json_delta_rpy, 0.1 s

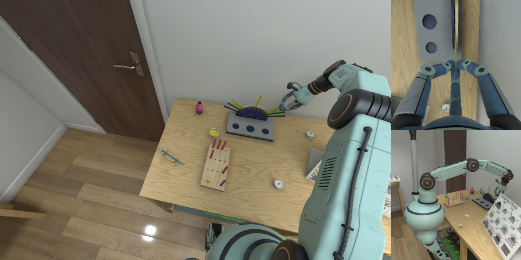R 656 -108 145, 2 40 -91, 86 -48 -19, 1, tips 0 -9 147, 7 5 147, -7 3 146. Base. Head 12 57. Camera 37 225 756, 53 11 -84, 21 -98 0

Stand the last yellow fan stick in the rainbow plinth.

{"arm": {"grip": 0.07, "thumb": {"thumb_x": 0.0, "thumb_y": -2.9, "thumb_z": 0.2}, "index": {"index_x": 3.3, "index_y": 1.7, "index_z": 0.2}, "middle": {"middle_x": -2.8, "middle_y": 1.5, "middle_z": 0.1}}}
